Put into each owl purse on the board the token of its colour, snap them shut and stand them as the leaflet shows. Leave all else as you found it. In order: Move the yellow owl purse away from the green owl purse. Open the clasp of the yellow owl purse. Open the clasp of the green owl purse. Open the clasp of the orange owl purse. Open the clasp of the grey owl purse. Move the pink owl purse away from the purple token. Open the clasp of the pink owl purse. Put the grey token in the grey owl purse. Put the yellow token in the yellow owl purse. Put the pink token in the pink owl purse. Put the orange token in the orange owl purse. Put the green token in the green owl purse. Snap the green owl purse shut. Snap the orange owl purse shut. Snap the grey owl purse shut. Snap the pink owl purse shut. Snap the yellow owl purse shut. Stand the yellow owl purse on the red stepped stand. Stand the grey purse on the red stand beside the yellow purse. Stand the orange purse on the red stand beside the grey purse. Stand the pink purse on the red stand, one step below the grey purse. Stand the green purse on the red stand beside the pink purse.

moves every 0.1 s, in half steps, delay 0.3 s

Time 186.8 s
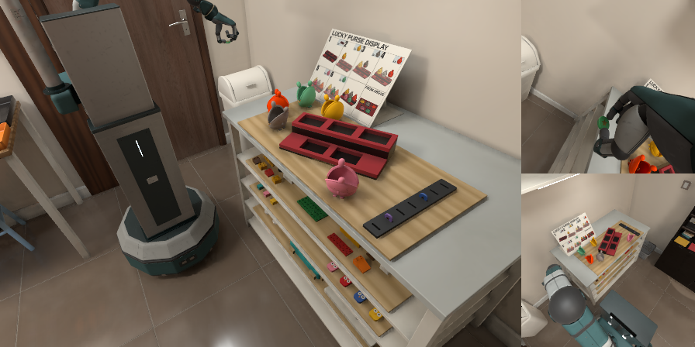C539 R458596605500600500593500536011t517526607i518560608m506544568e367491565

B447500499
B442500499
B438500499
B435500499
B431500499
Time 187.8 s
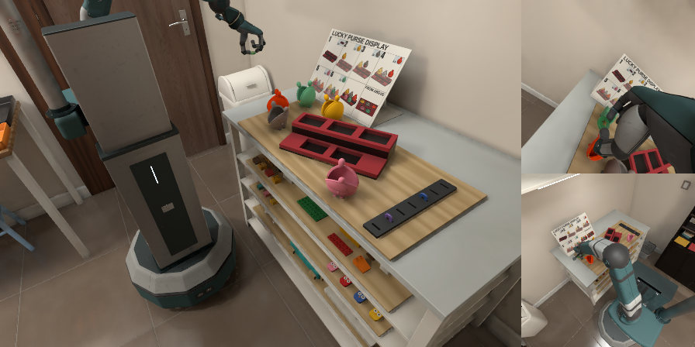C539 R492596551500600500594500535011t517526607i518560608m506544568e400491513

B423500499
B423500499
B425500500
B427500499
B429500499
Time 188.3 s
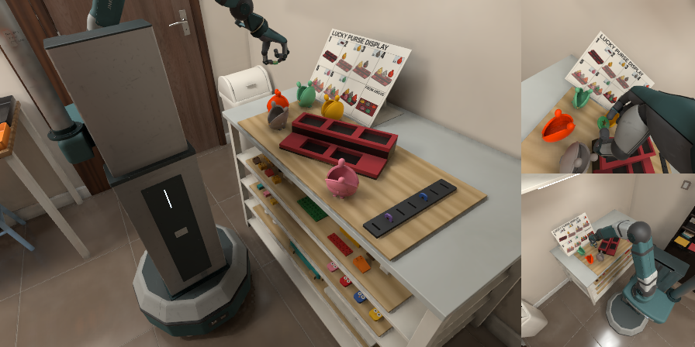C539 R511596520500600500594500535011t517526607i518560608m506544568e421491479

B431500499
B435500500
B439500499
B443500499
B447500499
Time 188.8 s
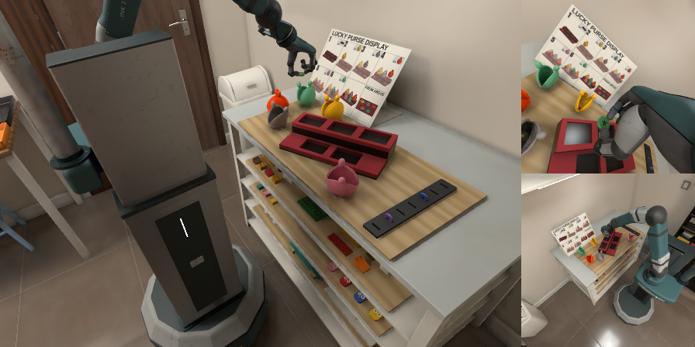C539 R531596488500600500594500535011t517526607i518560608m506544568e440491448

B452500500
B458500500
B464500500
B469500500
B475500500
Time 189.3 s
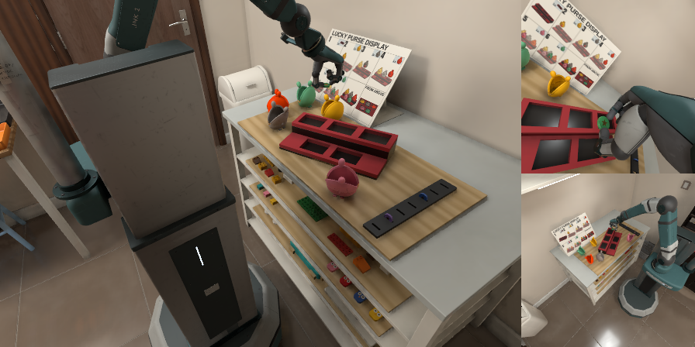C539 R547596463500600500594500535011t517526607i518560608m506544568e454491425

B482500500
B489500499
B495500499
B499500496
B502500488
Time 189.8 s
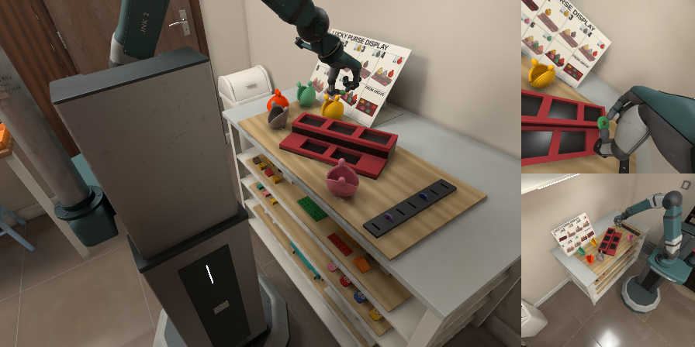C539 R553596453500600500594500535011t517526607i518560608m506544568e461491415

B503500477
B504500466
B505500457
R501500497 B506500449
B507500441
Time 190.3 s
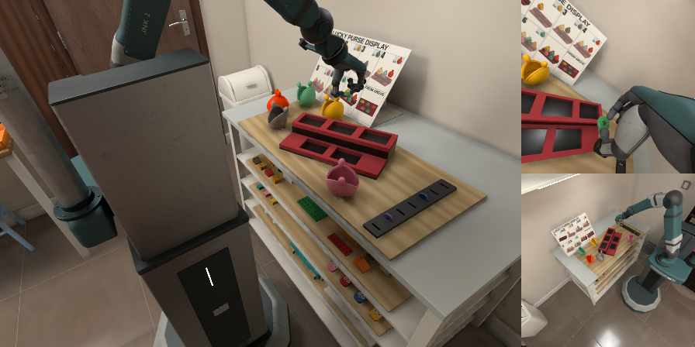C539 R556596448500600500595500530011t517526607i518560608m506544568e462491414

B508500433
B509499427
B509499422
B510499419
R499500498 B510499417
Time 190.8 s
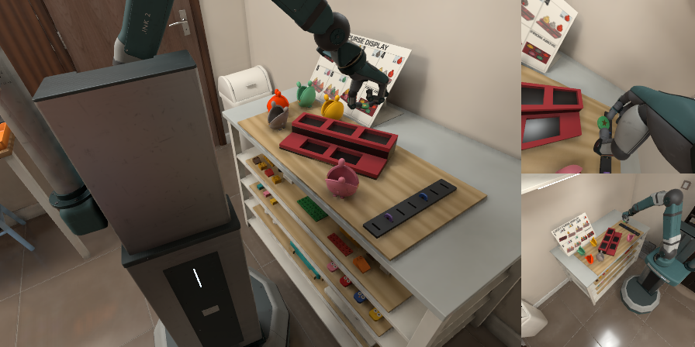C539 R564596421500600500600500507011t517526607i518560608m506544568e465491410

B510499415
B510499415
B510499417
B510499420
B509499423
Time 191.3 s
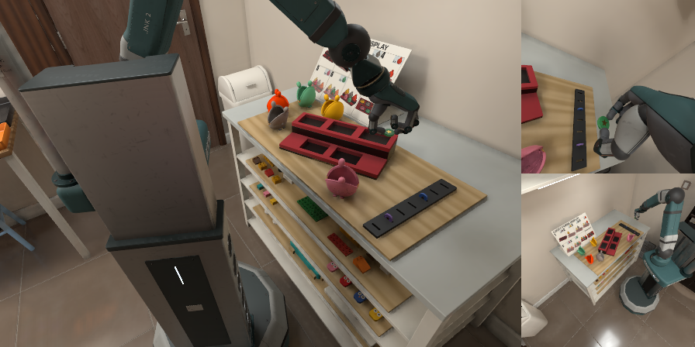C539 R566596389500600500598500480011t517526607i518560608m506544568e468491405

B509499429
B508499435
B507500442
B506500450
R500500500 B505500459
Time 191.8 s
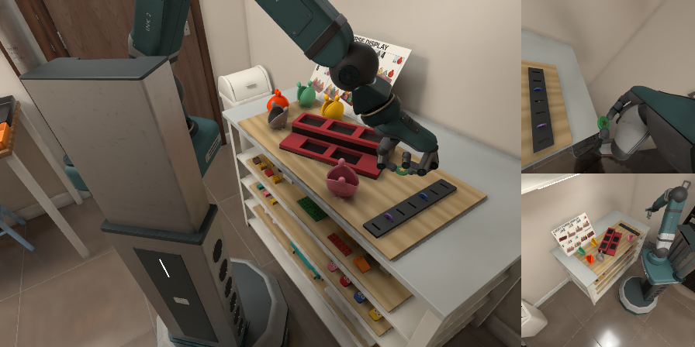C539 R558596354500600500588500452011t517526607i518560608m506544568e469491399

B503500468
R501500502 B502500478
B501500489
R501498502
hold
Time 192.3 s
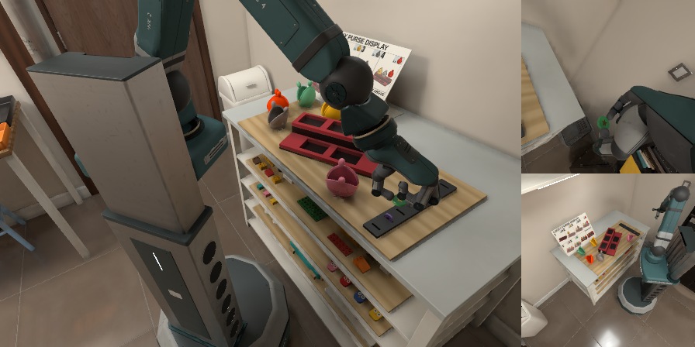C539 R551596340500600500580500440011t517526607i518560608m506544568e469491396

R500500500
hold
hold
hold
R501500504500500500500
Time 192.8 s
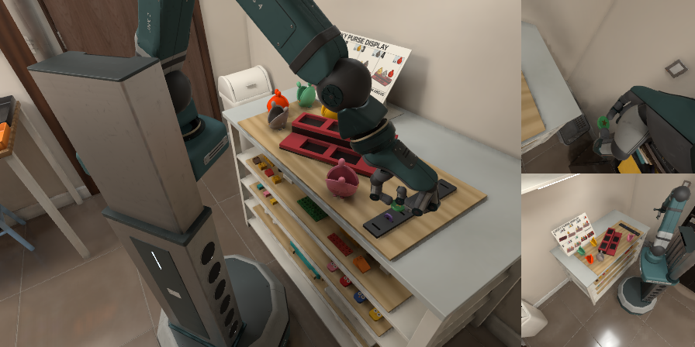C539 R551596339500600500580500440011t517526607i518560608m506544568e469491396

R508500521500496500500
R518500544500490500500
R528498571500484500500
R537498589500480500500
R543498606500476500500
R547500615500474500500
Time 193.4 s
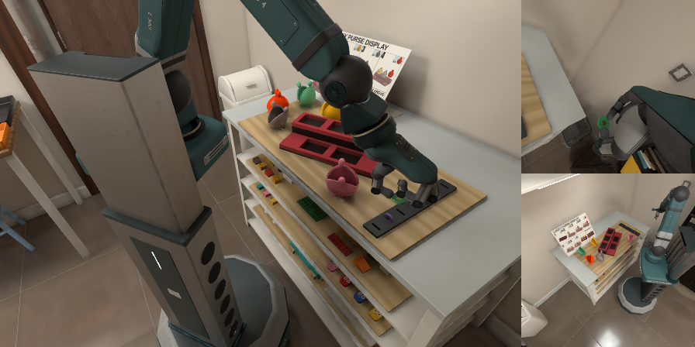C539 R554596347500600500584500445011t517526607i518560608m506544568e469490399

R549500621502474499500
R549498621502474499500t500502499
R548498623502474499500i501495497m500500499
R544500625502474499500
R536500627502474499500t500502499m500500498
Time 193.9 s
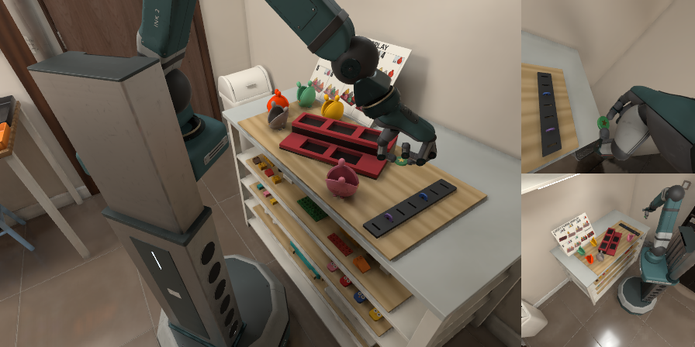C539 R567595378500600499595500468011t517526607i518560608m506544568e471489407

R531500629500474500500
R523500632500472500500m500500498
R515502633502474499500t499503498
R506502632502474499500
R500502632502474499500
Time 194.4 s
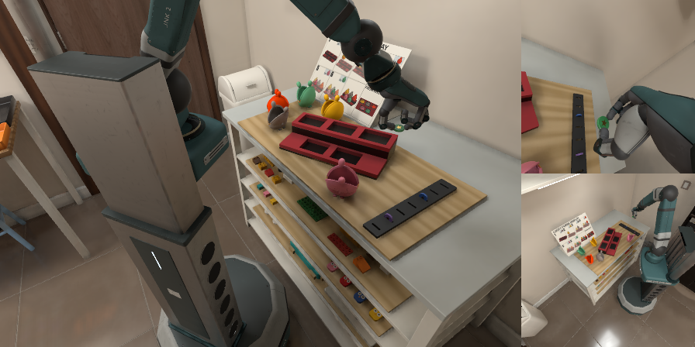C539 R574595406500600499599500489011t517526607i518560608m506544565e475490414

R493504632500474500500
R487504633500474500500
R483504632502474499500
R481504633502474499500
R481504633500474500500
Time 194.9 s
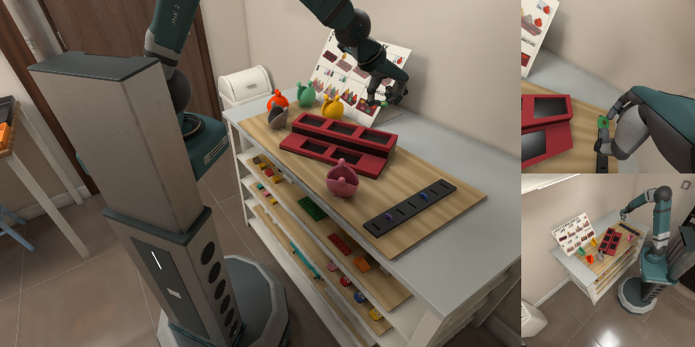C539 R574596438500600499599500512011t517527607i518561608m506544565e476490423

R480506631501474502500
R477508628500474500500
R472510627498472501500
R470512626498472501500
R467516623496472501500
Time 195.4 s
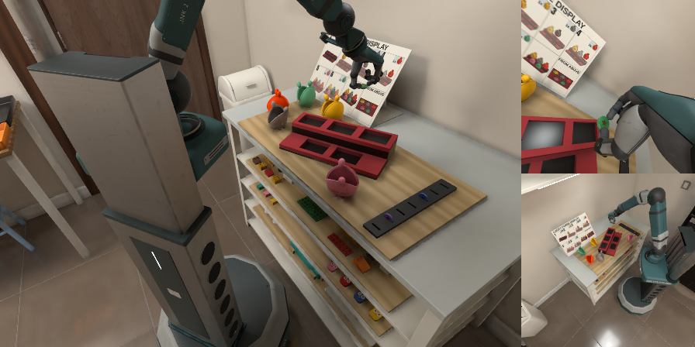C539 R569598473500600499593500537011t517527607i518561608m506544565e477492433

R466516621496470501500
R463518620496470500500
R457520616494470500500
R457522614494470500500
R456522612494470500500
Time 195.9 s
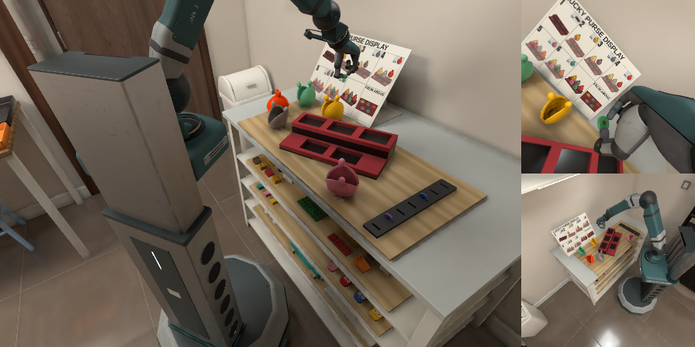C539 R562601500500600495581503558011t517527607i518561608m506544565e479497444

R454524611494470500500
R453524609494470500500
R453524609493470498500
R453526609493470498500
R455524608493472498500
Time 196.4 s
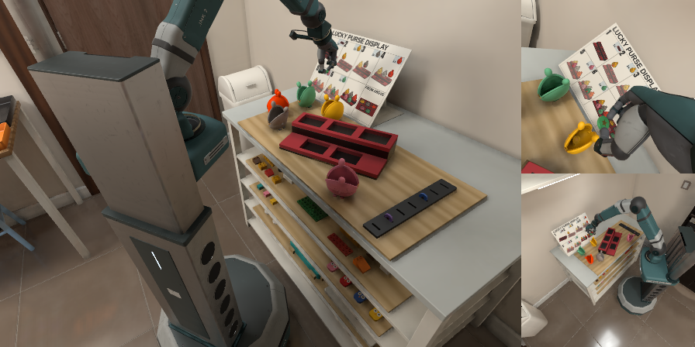C539 R551607528502599488563508577011t517527607i518561608m506544565e481504458

R455524604494474500500
R458528594496478500500
R469538567497484499500t499502498i501496498
R482544537499490498500i501495498
R493536515
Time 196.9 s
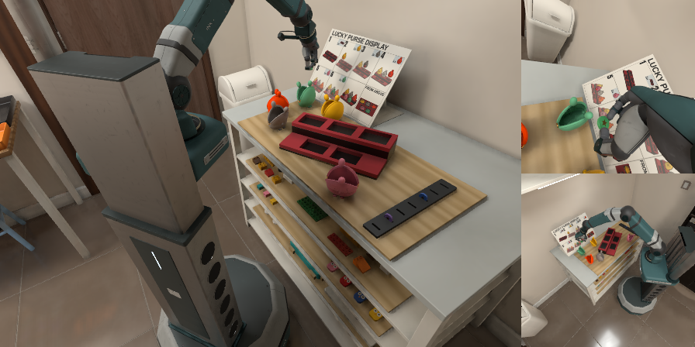C539 R539615556507598482541514590011t517527607i518561608m506544565e481517473

R498526505t500501499i501496499m500500501
Rm500500502
hold
Ri500496498m500500502
R500500500
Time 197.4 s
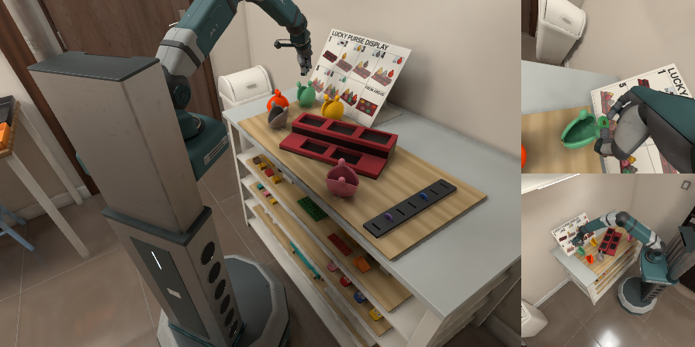C539 R538622559508598482539514591011t517527607i518561609m506544565e481523478

hold
hold
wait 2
R500516504
R498534507
R498550507
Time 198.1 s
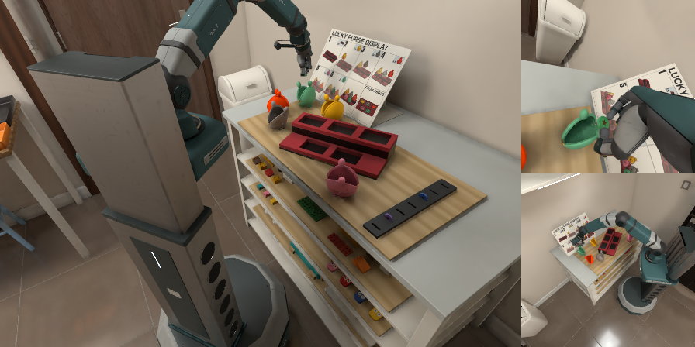C539 R538622559508598482539513591011t517527607i518561609m506544567e481522478

R499552503
R500546500
R500534500
R500518500
hold
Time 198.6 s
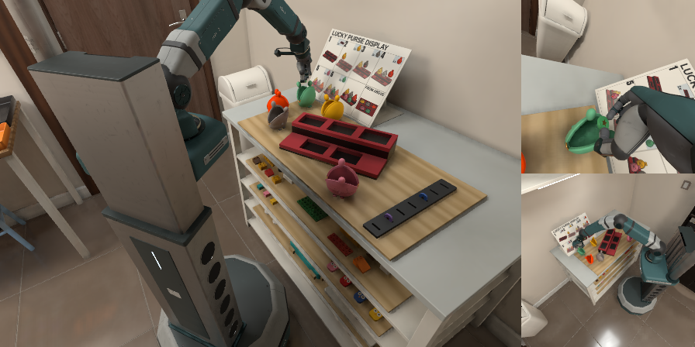C539 R538632560507598482539513591011t517527607i518561609m506544567e483529481

hold
Rt500500499i501497498
R500498500i500499500
Rt500499500i500501500
R500496500t499497500i499504500
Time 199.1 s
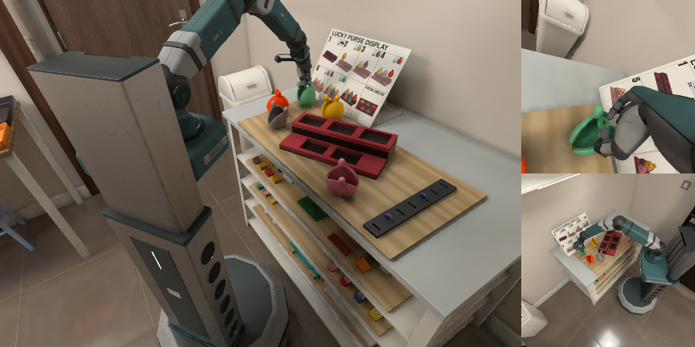C539 R538635560508598483539513591011t517526607i518561608m506544567e483530481

Rt499495501i499507500
R500496500t500498500i499509500m500500503
Rm500499505
Ri500503499m500500505
Rm500500504
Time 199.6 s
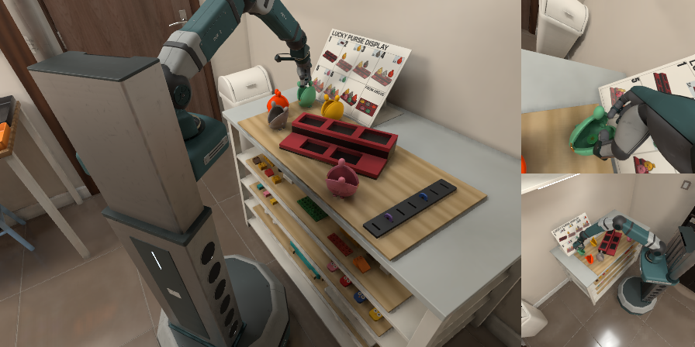C539 R538634560508598483539513591018t516522607i517567609m506544568e483530481

hold
hold
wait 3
R500474500
R500446500
R500436500
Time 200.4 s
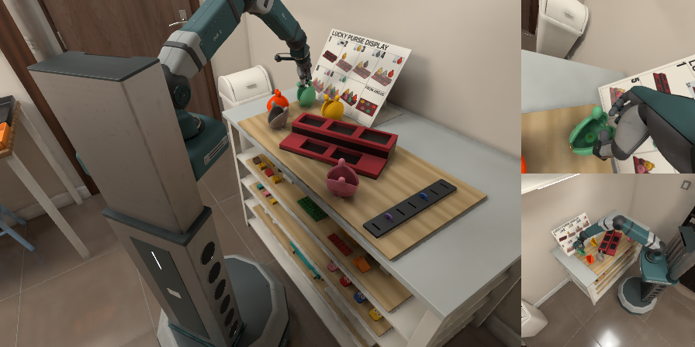C539 R538634560508598483539513591019t517523607i517570608m506544574e483530481

R499446498498498501500
R500468500
hold
hold
hold
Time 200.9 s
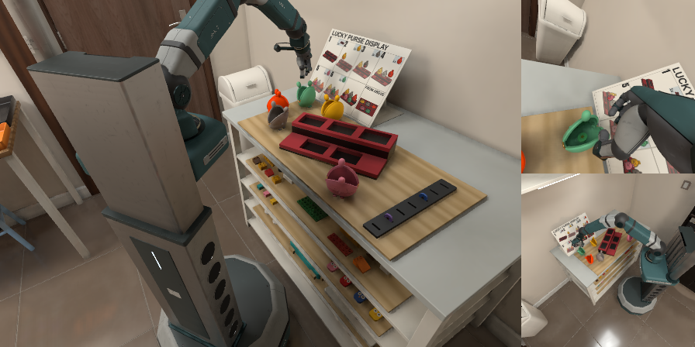C539 R538622560508598482538514592019t517523607i517570608m506544574e481523478

Rt500500501i500501502m500500501
Rt501495509i499508511m499501512
Rt501483516i501521517m498509532
Rt501471515i502528513m498538546
Rt499471508i504522506m498559537
Rt499482501i504511501m500544519
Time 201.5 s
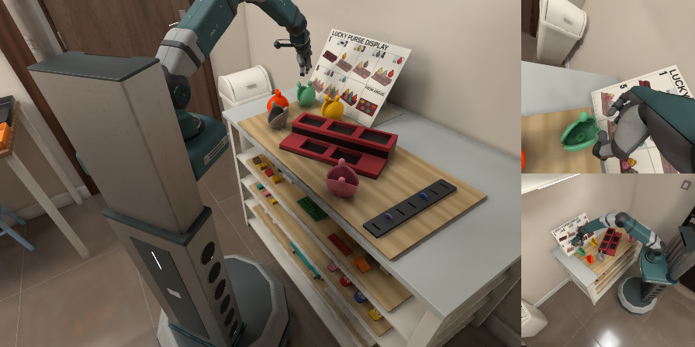C539 R538622560508598482538514592030t518517616i516581620m506544589e481523478

Rt498492498i503506499m500526502
Rm500512499
Rm500508499
Rt499499500
R499496498501498497500t499505502i500496501m500495500
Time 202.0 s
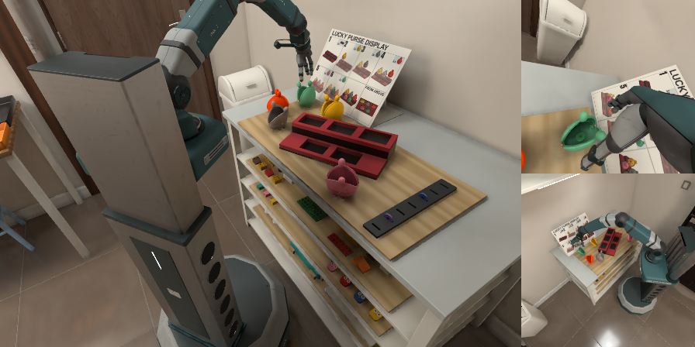C539 R538622560508598482538514592096t516489623i521604625m504602625e481523478

R497484497502484489500m500495500
R493474494504470475500m500495500
R488476492505456462500t500506501i500502499m500501500
R488488490504450454500t500515503i500498501m500498501
R490502491501454457500t500502500i500505498m500498500
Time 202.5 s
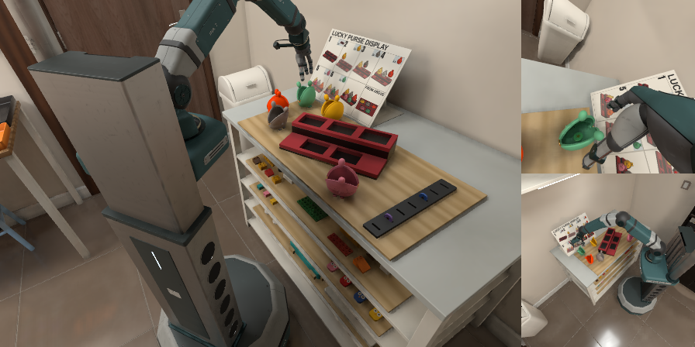C539 R538619559518597485529510595091t515493625i521596627m504601625e480519477

R493510492500466466500t500509501i500499500m500494500
R496512495500478477500t501516501i500492502m500491500
R497508497501488487500t500493498i500502499m500501500
R499504498500494494500
hold
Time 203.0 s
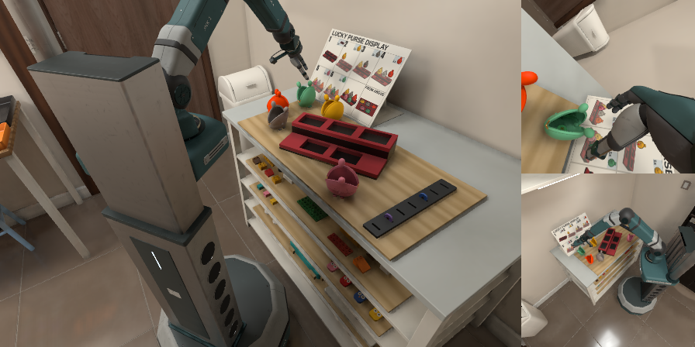C539 R537619558552585498497504600073t515507627i521595627m504595626e476514474

hold
R500504500m500501500
R499524498501504502500
R500546496503504503500
R501566497
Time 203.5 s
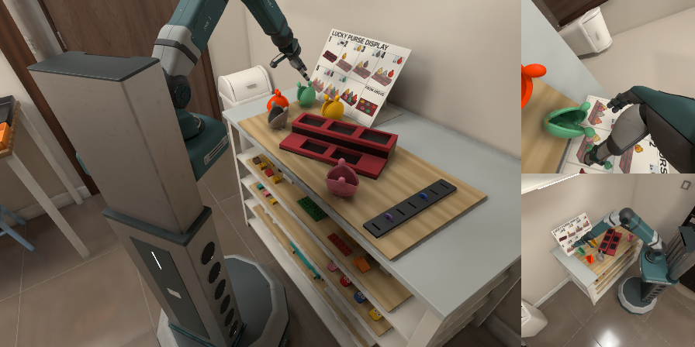C539 R537619558555584500494504600090t515495624i521599625m504599625e476514474

R502570499501502502500
R500562500
R499548498
R497526499
R498510501
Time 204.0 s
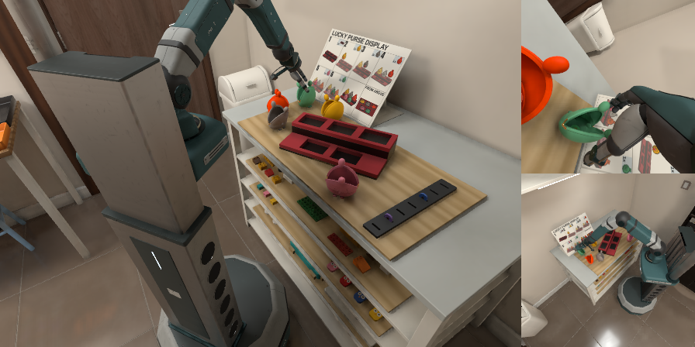C539 R537634557553585499497503600090t515494624i521599625m504600626e479522479

hold
hold
R500498500t500507500i500494500m500495500
R500496500t500513500i500488500m500489500
R500492500t500513500i500489500m500489500
R500492500t500512500i500489500m500488500
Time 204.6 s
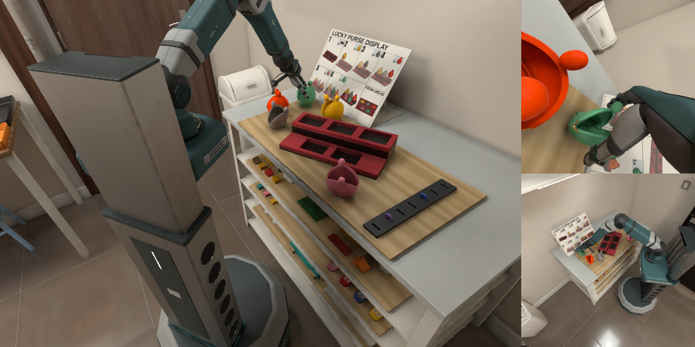C539 R536638557553585499497503600090t515495624i521599625m504600626e480524480

R500492500t500512500i500488500m500488500
R499492498t500501500i500501500m500499500
R499496498t501516499i500493500m500498499
Rt502532494i500483498m501493498
Rt504542488i499472495m501486497
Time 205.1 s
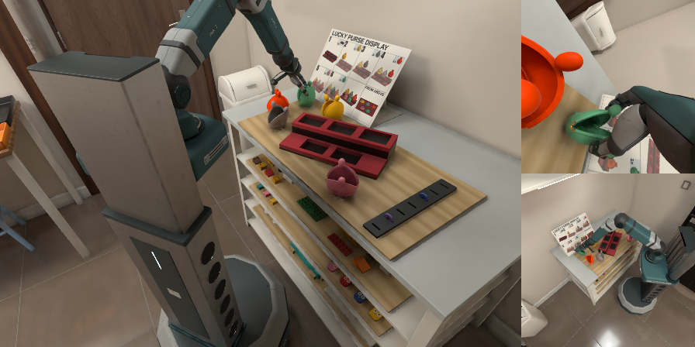C539 R537636557553585500497503600058t515510624i521583626m504583626e480523479

Rt505534489m501487497
Rt506534486i500471491m500483497
Ri500470490
Rt505526491i500478494m500487498
R502508499t501510497i499495499m500498498
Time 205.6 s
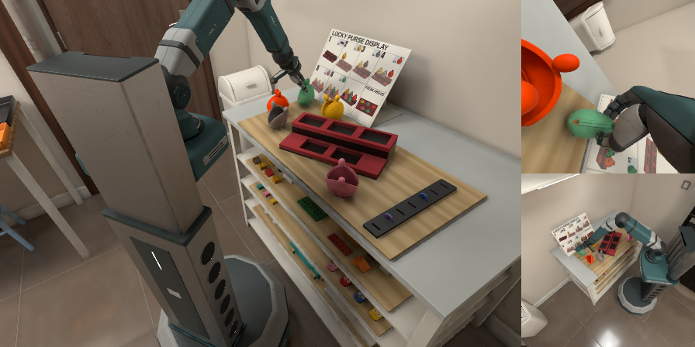C539 R536634557553585500497502600034t514527623i520575625m504578624e479522479

R502506499t499500499i499504500m501504499
Rt500498499i499507500m501506499
R503502501t500496500i499508500m501507500
Rt502478502i500519501m500517501
Rt502471501m500515501
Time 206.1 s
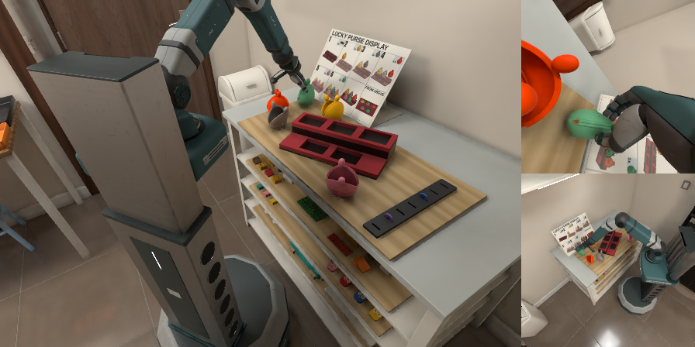C539 R536635557553585499497503600038t513524623i521575625m504578624e479522479

R500498500t502480501i501511500m499509501
Rt501493499
R500498500
Rt500501500
hold
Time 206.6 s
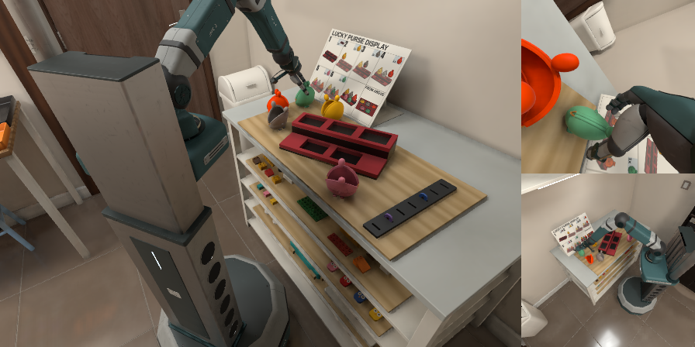C539 R537635557553585499497503600081t515498624i521594626m504594625e479522479

hold
hold
R500474500t500497500i500503500m500504500
R500448500t500488499i500511499m500512500
R495424498
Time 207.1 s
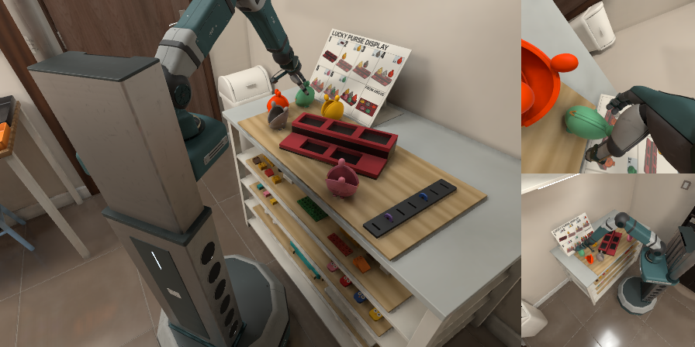C539 R537634557553585499497503600080t515499624i521594625m504594626e479522479

R484420491501502504500
R454426479503510514500
R420442463505516524500
R400470454504518528500
R399500452504518528500
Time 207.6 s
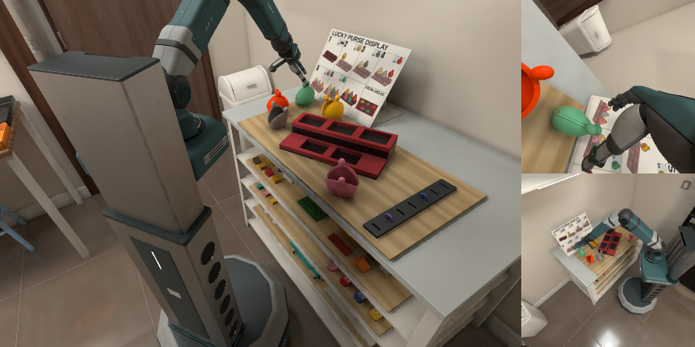C539 R534619556551586500498502600096t515488623i521605624m504606626e474510472

R418522462503516525500
R439528473501512519500
R460522485500508513500
R476514492
R488506496500502504500
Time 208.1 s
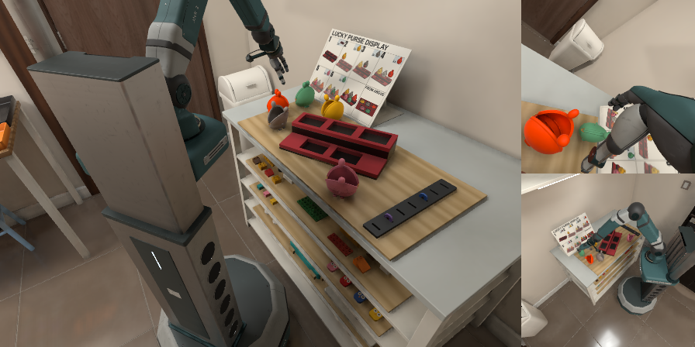C539 R511616545531595497513499599096t515487623i521605624m504606626e465501466

hold
R500500500
hold
R499504498t500501500
R496524495499494496500
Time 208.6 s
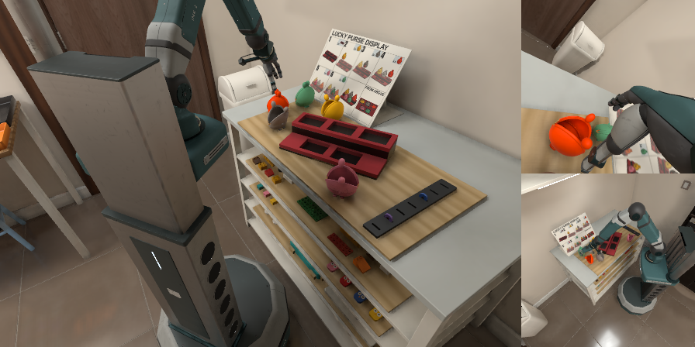C539 R506619544526596496516500599096t515487623i521605624m504606626e464501466

R495546493497490492500
R496564495498492494500
R499570496
R499564498
R500548500
R500526500
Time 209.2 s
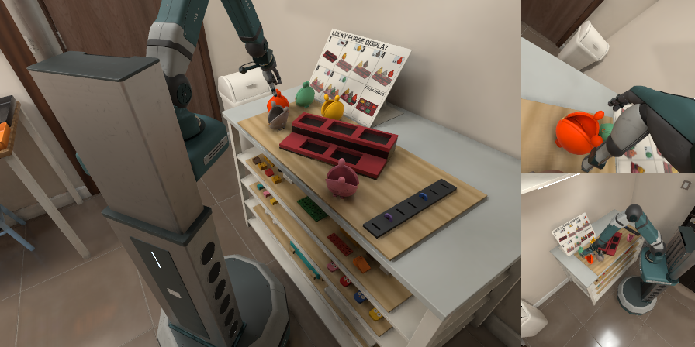C539 R506629543530595496511501599096t515488623i521605624m504606626e467506472

hold
hold
R500500500
Rt500510502i500495501m500495500
R499498498t500517502i500488501m500488500
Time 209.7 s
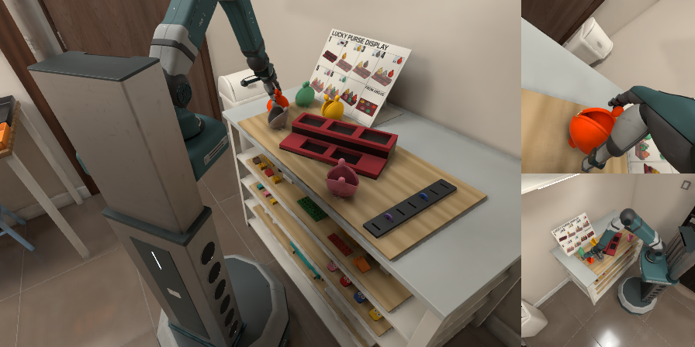C539 R506637542530595496511500599096t515488623i521605624m504606626e469510475

R499496496t500516501i500486501
R500494494t500511500i500489500m500489500
R499492492t500510500i500489500m500488500
R499490492t500514500i500490500m500488500
R499492492t500513500i500489500m500488500
R500496494t500498500i500503500m500488500
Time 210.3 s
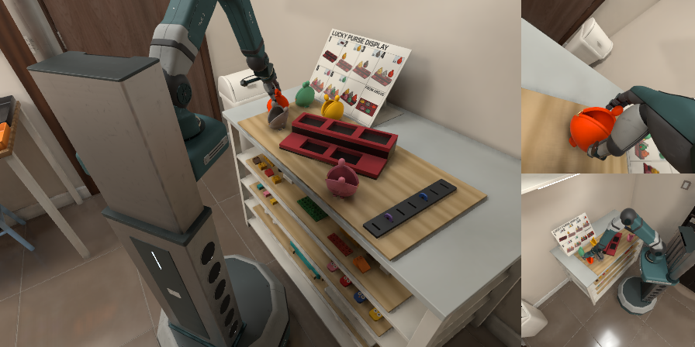C539 R505636541530595496511500599066t515508625i521587626m504590626e469509474

Rt500498500i500500499m500500499
Rt501516497i500491499m500498499
Rt503533492i499478497m501494498
R500498500500500500500t504543485i499471493m501486496
R500502500t504532488
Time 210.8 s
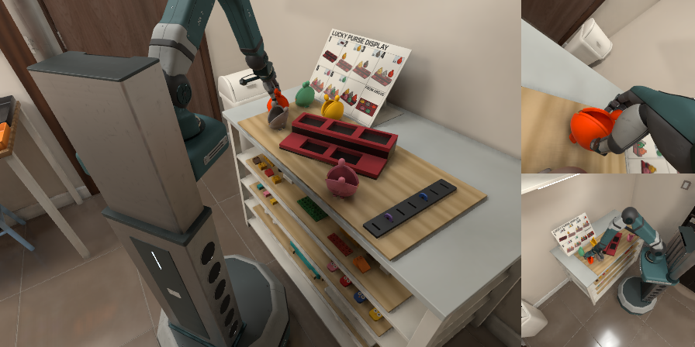C539 R505635540530595496511500599053t515513625i521583625m504579625e468508473

Rt503523492i500479495m500491498
R501504502t502507498i500493499m500499500
Rt501498500i500502500m500504501
R500502500t501496500i500505500m500506501
Rt501495500i500506500m500508500
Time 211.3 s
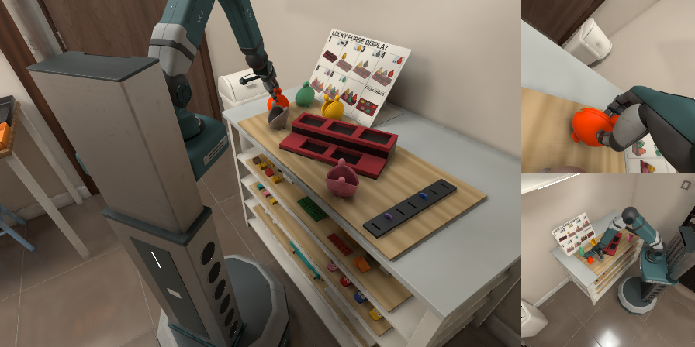C539 R505634540530595497511500599028t513529623i521572624m504571623e468508473

R500498500t502478502i500518501m500517501
Rt502470501i500517501m500517501
Rt501477500
Rt500491500
hold
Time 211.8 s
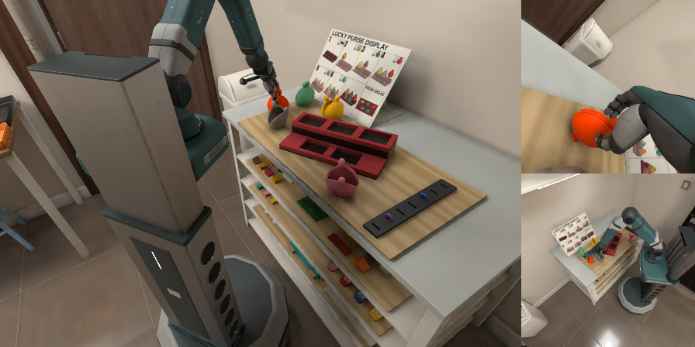C539 R505634540530595496511500599057t514514624i521586626m504586625e468508473

Rm500501500
R502496499t500495500i500507500m500507500
R502478499
R500456500
R499438498
R499430492499498498500
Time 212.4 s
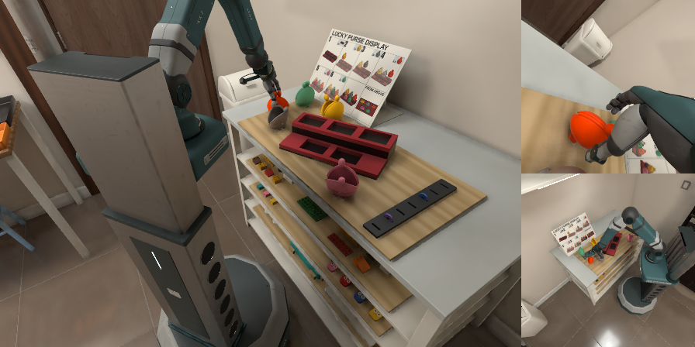C539 R505634540530595496511501599087t515496624i521598626m504597625e467507472

R500440460498490490500
R498456424497484480500
R496480403497480474500
R497498405496480472500
R501510423495484476500
